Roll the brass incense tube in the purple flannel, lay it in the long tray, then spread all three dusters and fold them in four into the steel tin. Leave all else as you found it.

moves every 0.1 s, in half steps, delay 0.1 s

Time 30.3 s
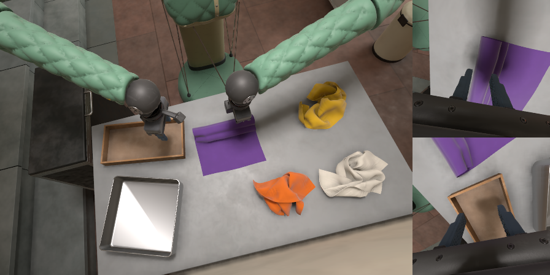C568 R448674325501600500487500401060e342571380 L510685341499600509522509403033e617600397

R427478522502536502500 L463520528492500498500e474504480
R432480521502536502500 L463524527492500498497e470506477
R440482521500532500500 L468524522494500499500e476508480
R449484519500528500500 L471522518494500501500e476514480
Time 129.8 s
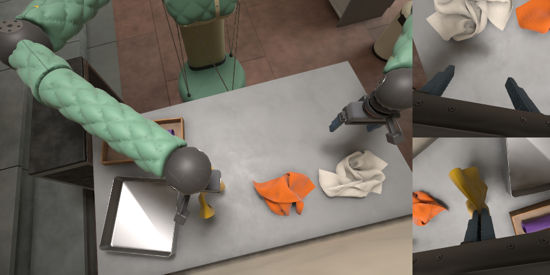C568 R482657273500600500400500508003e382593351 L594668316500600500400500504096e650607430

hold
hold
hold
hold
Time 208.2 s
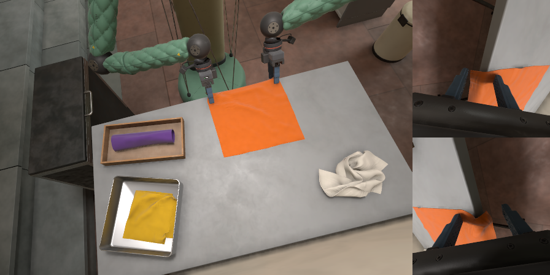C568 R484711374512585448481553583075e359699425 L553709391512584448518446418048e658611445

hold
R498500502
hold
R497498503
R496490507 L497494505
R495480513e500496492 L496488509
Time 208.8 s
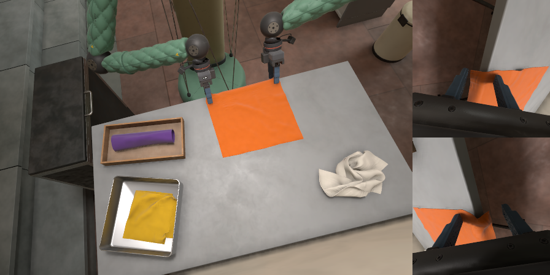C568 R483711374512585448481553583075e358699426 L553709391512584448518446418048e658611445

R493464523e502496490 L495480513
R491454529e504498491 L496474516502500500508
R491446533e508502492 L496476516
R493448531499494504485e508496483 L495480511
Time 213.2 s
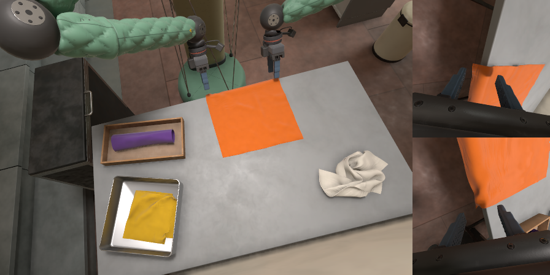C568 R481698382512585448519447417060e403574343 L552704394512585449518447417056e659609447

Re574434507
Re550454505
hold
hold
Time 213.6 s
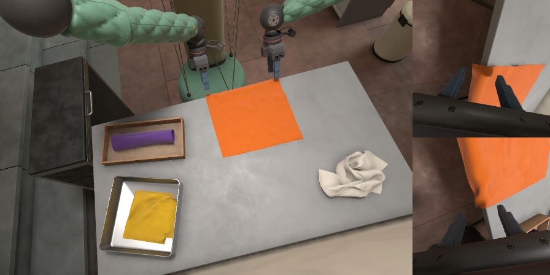C568 R481698382511585448519447417060e417562345 L552704395512585449518447417056e659609447

hold
R502500492500500500510e488506499 L497498493498500498513
R508504481500500500528e476518499 L501498486498500500536
R512510472e456530494 L501500476500500500500
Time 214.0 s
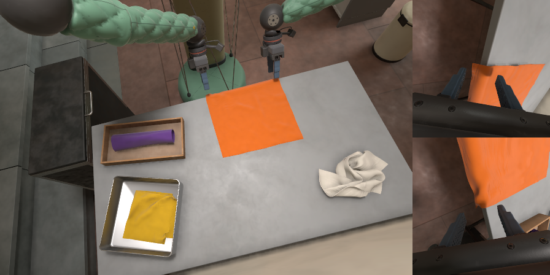C568 R481698381511585449519447417063e417562345 L552704394512585448518447417061e658609446

R513514468500500498515e448546496 L502502474500500500517
R509518467e443556497 L499506475
R507522469498500500500e446558496 L503510478
R504526472e447568498 L502516482
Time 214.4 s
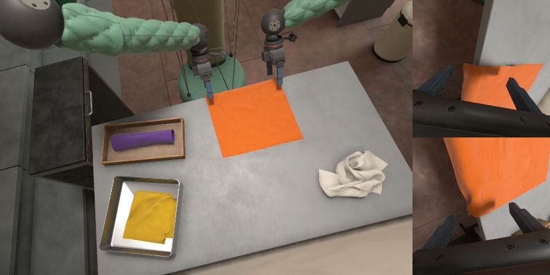C568 R484702375512585449519448417100e407570344 L553705389512585448518447417100e658609444

R505530477e451566499 L503522486
R504524484e465556502 L502520490
R500516490e469544503 L501514494
R502504490e473526502 L500502492
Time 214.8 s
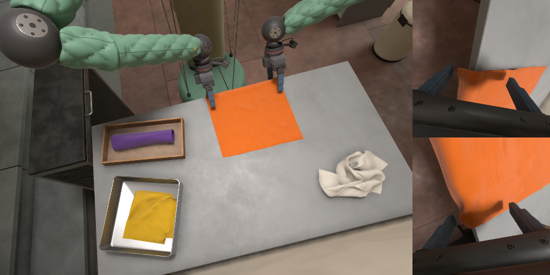C568 R485708370511585448519447417100e397583343 L554710385512585448518447417100e657610443

R501498488e472520504 L501496488
R501494486e472516504 L501492486
R500498492500500500497e474522504 L500496492500500500497
R498490500500500500497e476518505 L498488500
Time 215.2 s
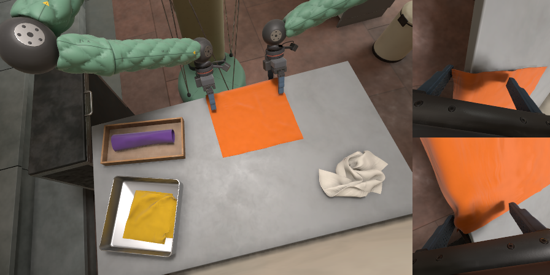C568 R486709367511585448519447417100e392589344 L554710382512585448518447417100e657610442

R498490510e478524505 L496488509
R496490516500500498495e478522505 L495486515500500500494
R495490515500500498489e478524507 L495484515500500500489
R495490515e478526507 L495486515
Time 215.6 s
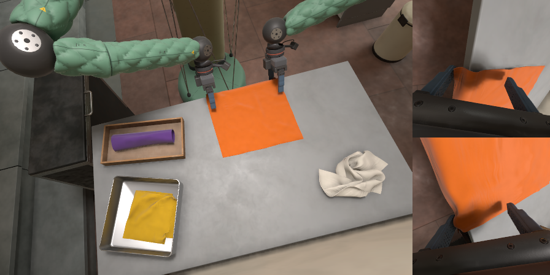C568 R486707368512585449519447417093e387593345 L554708383512585448518447417093e657609443

R495490515500500500486e480528508 L495486515500500498486
R495490515e482528508 L495486515
R495490513e482526508 L495484513
hold
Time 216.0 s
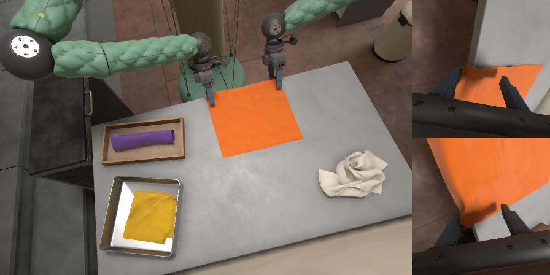C568 R485705371511585449518448417072e382598347 L553706386512585448518447417072e657608443

hold
R498496502
hold
R498496502498500500495 L498496502500500500495
R497494503 L497492503
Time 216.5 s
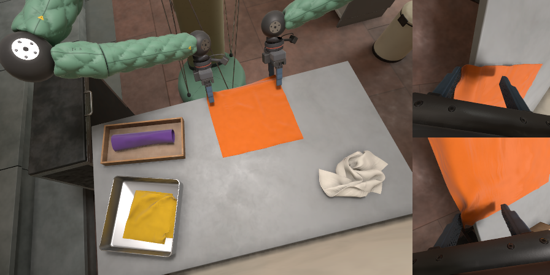C568 R485705372512585449519447417072e381600348 L553705387512585448518447417072e658608444

R496490507500500500485 L497488505500500500484
R498488508 L499488506
R499488506500500500487 L499488506500500500487
R497490503 L497490503
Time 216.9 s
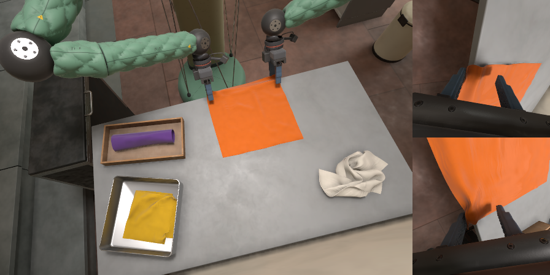C568 R485703372511585448519447417056e381599347 L553703388512585449518447417056e658607444

R498492502 L498492502
hold
hold
R498498502500500500481 L498496502500500500481
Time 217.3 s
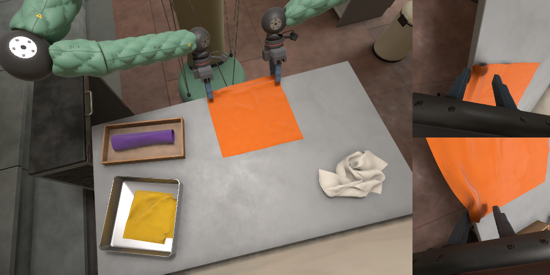C568 R485702373511585448519447417043e381599347 L553702388512585449518447417043e658607445

hold
R498496502
hold
R498498502500500500489 L500498502500500500489
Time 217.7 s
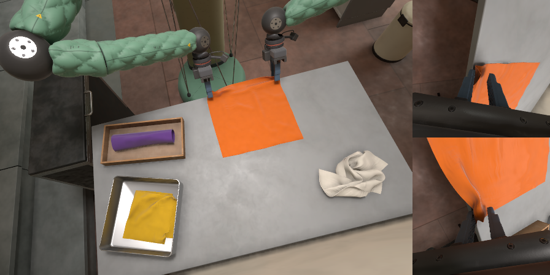C568 R485702373511585448519447417024e380598347 L553702388512585449518447417024e658607445

R497500505 L499500506
R498502510500500500494 L496502509500500500493
R497504512500500500494 L495502511498500500493
R496504509500500500495 L496502509498500500495
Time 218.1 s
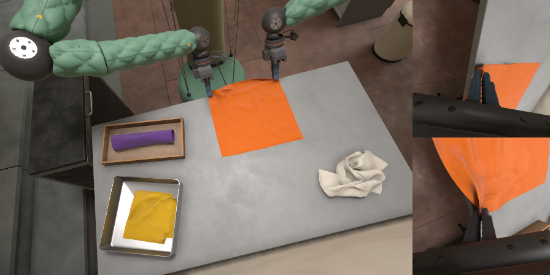C568 R485702373511585449519447417004e381599347 L553702389512585449518447417002e658607445

R496502507 L496502507
hold
hold
hold
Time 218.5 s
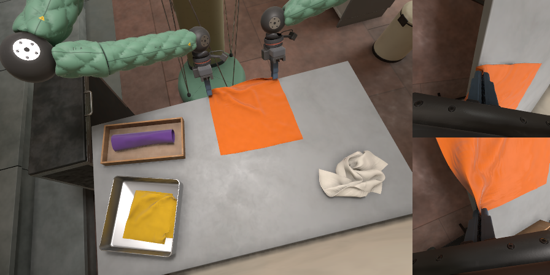C568 R484703375511585449519447417003e381600347 L552703390512585448518447417002e658609445

hold
hold
hold
hold
R497482495502500500500 L501480496502500498500
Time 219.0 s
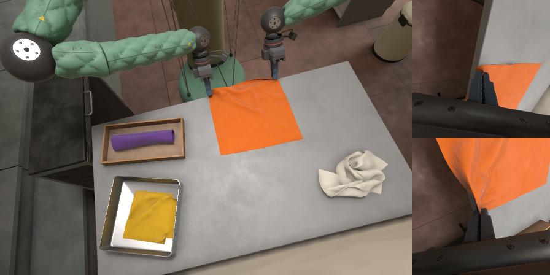C568 R484703375511585449519447417003e381600347 L552703390512585448518447417002e658609446

R496466489504500501500 L504464491506500499500e501466494
R498452481512500501500 L507448479514500503500
R502446474520500502500e476434505 L507444469520500504500
R504446462525502506500 L507446459525502506500
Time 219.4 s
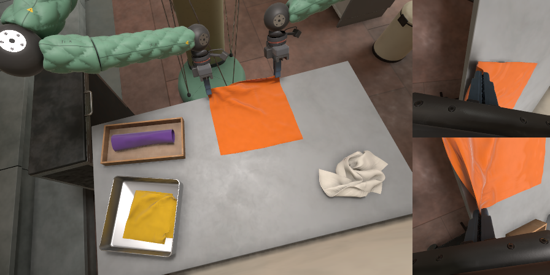C568 R484696371510588454519453414003e378595348 L554696387511588454519453414002e659603446

R506452456527502506500 L509452453529502507500
R509460453531500507500 L510458447531500507500
R510462449533500508500 L509462443534500506500
R510468445535502508500 L509470441536502506500
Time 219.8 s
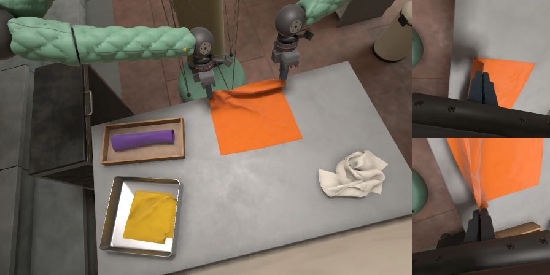C568 R486687362505596473521473406003e374581350 L556687376506596473520473406002e659591443

R510476445536502506500e504488501 L511476441535502508500e475470455
R511484443536502506500e513494497 L512484439533500508500e471478448
R511490443534502506500e520504492 L512492439534500506500
R511492441534502506500 L512494437534502506500
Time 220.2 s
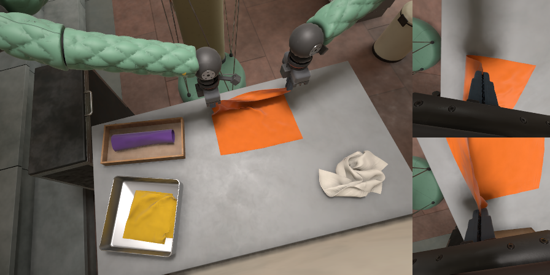C568 R489683349500600498520498402003e374575350 L559683363501600498520498402002e655584435

R511498441534502506500 L512496437533502508500
R511502443532502505500 L512498439531500507500
R510504445529502507500 L511502441530500505500
R508516446529502507500e551548483 L511514443528502504500
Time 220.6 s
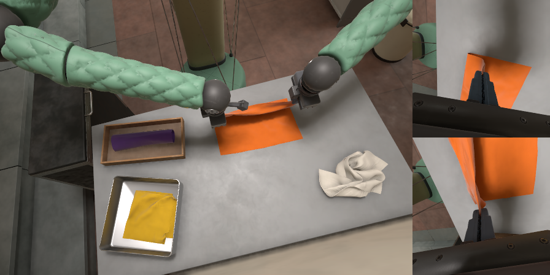C568 R492683337496597522518522404003e378579348 L562683349496597522519522404002e648584425

R510528447530500505500e559552483 L511528443528502504500
R510538449528500504500 L510536445528502504500e436544428
R509542453527502506500e569570485 L510540447528502504500e432550427
R508542455523502505500e566570488 L509542451524500503500e430548431
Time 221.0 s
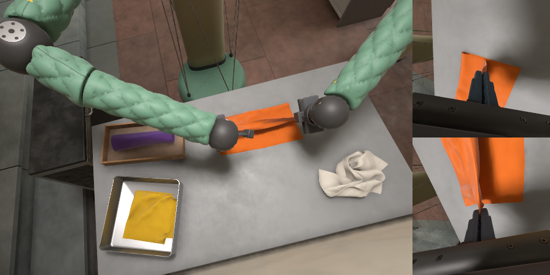C568 R494689325492590543516543411003e388588345 L565689337493590542516543411002e638591412

R505552460522502503500e568578491 L510550457522500503500
R506540466516500502500e561558495 L506538462516502502500
R502542480510500502500e556554496 L504542474512502501500
R501532488504500501500 L502534484
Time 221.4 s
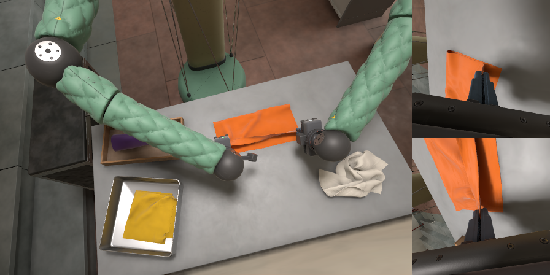C568 R496700317491583556514556419003e399599344 L567700327491583555514556418002e626599401

R501524494 L502524492
R498512498 L502512498
L500502502500500500500
hold
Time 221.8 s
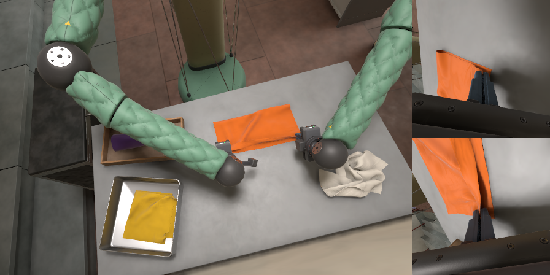C568 R496704315491582557514557419003e402604343 L567704326491582556514557419002e623603399

hold
R494490501 L502488502
R490480500 L505478503
R488472499 L508472502
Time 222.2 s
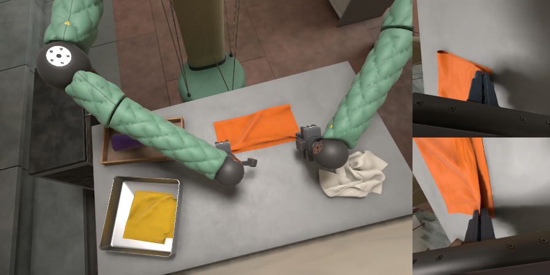C568 R496704315491582556514557419003e402604344 L568703326491582556514557419002e623603399

R489472502 L505472503
R493482503
R496492501 L503492503
R496498499502500502500
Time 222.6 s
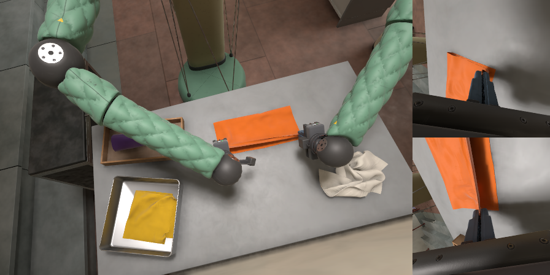C568 R494700315491582556514557419003e399601344 L568699326491582556514557419002e624601400

hold
R495498503
hold
hold
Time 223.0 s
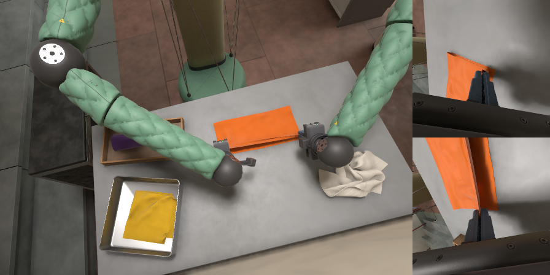C568 R495700315491582557514558419003e400602344 L568700326490582557514557419002e624601400

R494484507e517496498 L501482506
R493470513e509490498 L499468512
R493454521e498486500 L499454520
R491446529e492484500 L497448530
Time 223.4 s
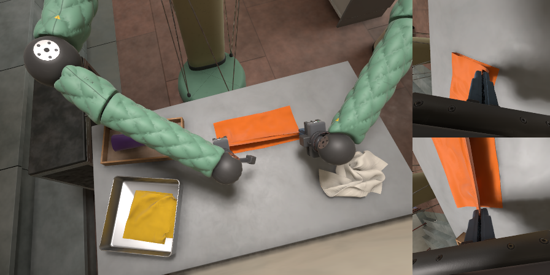C568 R494696316491582557514557419003e399599344 L568696327491582556514557419002e626599401

R490444535e487480501 L496444536
R489450541e487486501 L495448542
R488452544e481484504 L493454548
R487456550e481486504 L492456552
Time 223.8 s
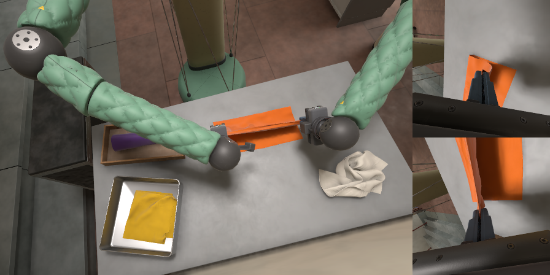C568 R493685324491582556514557419003e393592344 L567685335491582556514557419002e631593406

R486462552e483486502 L492460554
R486464552e485488503 L494462554
R487468557e485492505 L493468556e505496503
R487470559e485492505 L493470558e516492518
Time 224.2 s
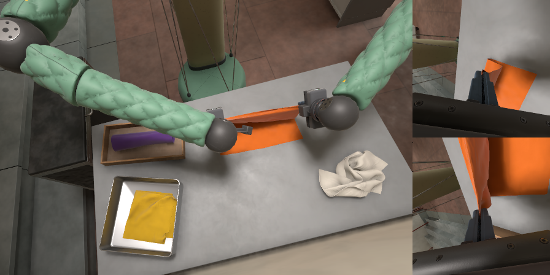C568 R491678334491582556514557419003e386587346 L565677345491582556514557419002e638588412

R486476554e485496505 L492476556
R487478548e489496504 L493478550
R489484539 L495486540
R492490527 L498490528
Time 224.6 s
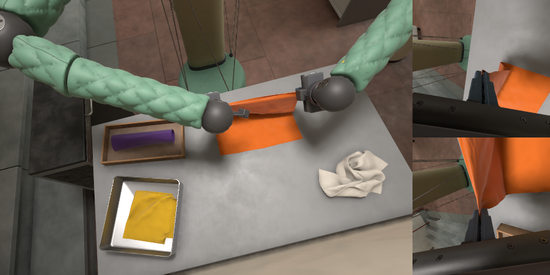C568 R489673345491582557514557419003e381584347 L563673356491582556514557419002e643585418

R493494515 L499494514
L499496506
hold
hold
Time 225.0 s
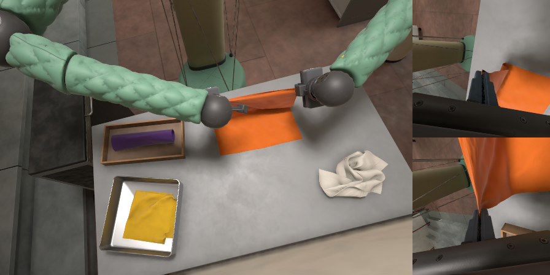C568 R489672347491582557514558419003e379583348 L563672358490582556514557419002e644585420

hold
R495498503
hold
hold
L502498502
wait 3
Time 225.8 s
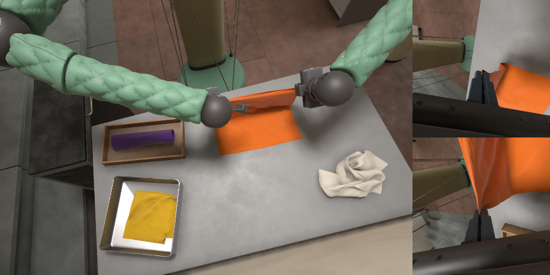C568 R489672347491582557514558419003e379583348 L563672358490582556514557419002e644585420

hold
hold
hold
hold
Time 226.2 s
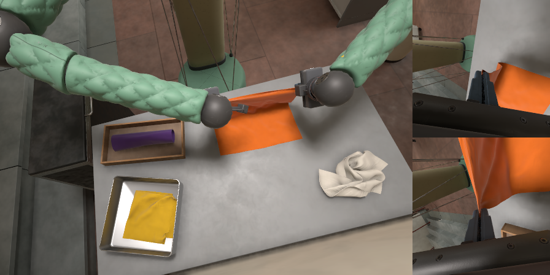C568 R489672347491582557514558419003e379583348 L563672358490582556514557419002e644585420

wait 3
R496510499 L501508496
R497524495 L503520488
R499538487 L505534479
R500544482 L507542471
R501546478e531532491 L508546467
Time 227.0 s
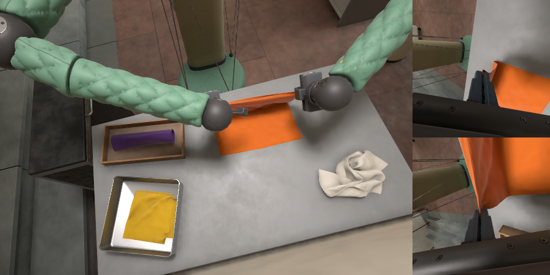C568 R489677346491582557514558419003e380586347 L563676356490582556514557419002e643587418

R500542473e533528491 L508542465e479522477
R501538467e535528491 L508538465e464526459
R504536466 L509536461
R504536464498500502500 L509536459500502500500
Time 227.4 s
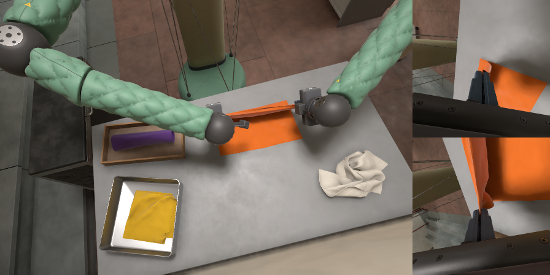C568 R490686340491582557513558420003e385591346 L565686348490582557514557419002e639592413

R502538464497500503500 L509536461500502502500
R504536464499502506500 L511536461499504504500
R504534464498504508500 L511534459499504506500
R504534462498504508500e553526492 L511536459499504506500
